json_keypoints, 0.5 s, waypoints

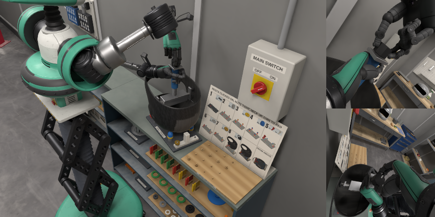R 448 -193 438, 1 1 -100, -49 -87 -1, 31, tips 15 23 124, 23 71 125, 6 69 125, -10 43 56, -22 42 51. L 431 -246 371, -23 -97 -7, -94 24 -25, 0, tips 19 -60 119, 23 -66 124, 5 -33 79, -9 -24 88, -20 -36 96. Base. Camera -359 -1061 1095, 50 60 -62, 76 -65 0
{"right": {"points": [445.8, -194.2, 558.4, 460.2, -170.9, 438.8, 434.9, -215.7, 438.0], "thumb": [15.2, 23.4, 124.0], "index": [23.3, 70.8, 125.5], "middle": [5.5, 68.9, 125.1], "ring": [-10.4, 42.9, 55.8], "little": [-22.0, 41.9, 50.9]}, "left": {"points": [458.1, -129.6, 378.7, 421.5, -243.8, 368.3, 440.3, -248.5, 373.2], "thumb": [19.1, -60.1, 118.5], "index": [22.9, -66.2, 124.0], "middle": [5.1, -33.5, 78.6], "ring": [-8.9, -24.5, 87.6], "little": [-20.5, -35.8, 96.0]}, "base": [0.0, 0.0, 0.000]}

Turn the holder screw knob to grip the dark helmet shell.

{"right": {"points": [446.6, -194.0, 559.5, 463.2, -166.9, 439.9, 433.4, -219.6, 439.1], "thumb": [15.4, 17.2, 124.0], "index": [23.4, 76.2, 125.6], "middle": [5.3, 74.5, 125.4], "ring": [-10.7, 43.2, 55.6], "little": [-21.2, 40.8, 52.1]}, "left": {"points": [454.8, -129.1, 384.2, 419.7, -243.4, 370.3, 438.5, -248.1, 375.4], "thumb": [20.3, -63.3, 117.8], "index": [21.2, -50.1, 117.4], "middle": [5.2, -33.4, 75.6], "ring": [-8.8, -23.8, 85.9], "little": [-18.0, -34.8, 94.9]}, "base": [0.0, 0.4, 0.000]}
